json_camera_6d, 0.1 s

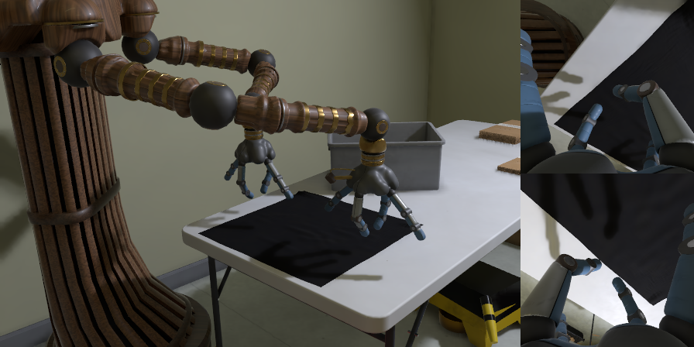R 298 143 1442, 5 95 32, 72 -26 65, 36, tips 0 -28 179, 146 0 157, 0 28 179, -146 0 157. L -11 57 1753, 5 95 32, 72 -25 65, 37, tips 0 28 179, 146 0 158, 0 -28 179, -146 0 157. Camera 1424, -5 -95 -32
{"right": {"position": [0.298, 0.143, 1.442], "rotation": [-0.696, -0.199, 0.689, 0.716, -0.259, 0.648], "gripper": 0.036, "thumb": [0.000, -0.028, 0.179], "index": [0.146, 0.000, 0.157], "middle": [0.000, 0.028, 0.179], "ring": [-0.146, 0.000, 0.157]}, "left": {"position": [-0.011, 0.057, 1.753], "rotation": [-0.693, -0.195, 0.694, 0.719, -0.254, 0.647], "gripper": 0.037, "thumb": [0.000, 0.028, 0.179], "index": [0.146, 0.000, 0.158], "middle": [0.000, -0.028, 0.179], "ring": [-0.146, 0.000, 0.157]}}

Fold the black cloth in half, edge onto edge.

{"right": {"position": [0.304, 0.169, 1.457], "rotation": [-0.701, -0.187, 0.688, 0.711, -0.255, 0.655], "gripper": 0.036, "thumb": [0.000, -0.029, 0.179], "index": [0.146, 0.000, 0.157], "middle": [0.000, 0.028, 0.179], "ring": [-0.146, 0.000, 0.157]}, "left": {"position": [-0.005, 0.084, 1.764], "rotation": [-0.693, -0.194, 0.694, 0.719, -0.254, 0.647], "gripper": 0.037, "thumb": [0.000, 0.028, 0.178], "index": [0.145, 0.000, 0.158], "middle": [0.000, -0.028, 0.179], "ring": [-0.145, 0.000, 0.158]}}
